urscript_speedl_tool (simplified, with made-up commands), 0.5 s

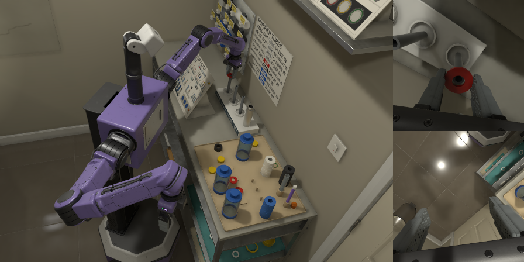R -17 966 554, 0 100 0, 34 0 94, 94. L 296 1188 1652, -1 100 0, -62 -1 78, 41. Base. Camera 1366, 5 72 70, 100 -7 0

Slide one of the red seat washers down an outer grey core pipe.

right: speedl(in_tool([0.000, 0.000, 0.000, 0.00, 0.00, 0.00]), a=5)
right: rq_move(0)
left: speedl(in_tool([0.000, 0.001, 0.004, 0.00, 0.00, 0.00]), a=5)
left: rq_move(170)
set_base([0.000, 0.000, 0.000])
